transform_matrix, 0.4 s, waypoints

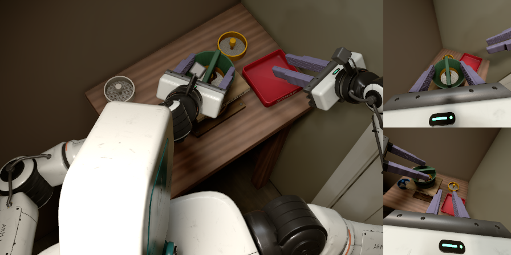R 407 -429 1024, 74 32 -59, 40 -92 0, 33. L 472 -281 1008, 60 -56 -56, -68 -73 0, 82. Base. Camera -73 -21 2045, 37 -15 -92, -36 -93 0
right matrix: 0.543 0.402 0.737 0.407 0.240 -0.915 0.323 -0.429 0.805 0.001 -0.594 1.024; gripper: 0.033
left matrix: 0.413 -0.681 0.605 0.472 -0.384 -0.732 -0.563 -0.281 0.826 0.000 -0.564 1.008; gripper: 0.082
base: 0.000 0.000 0.000

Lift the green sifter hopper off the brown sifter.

left matrix: 0.412 -0.683 0.603 0.473 -0.385 -0.731 -0.564 -0.282 0.826 0.000 -0.564 1.008
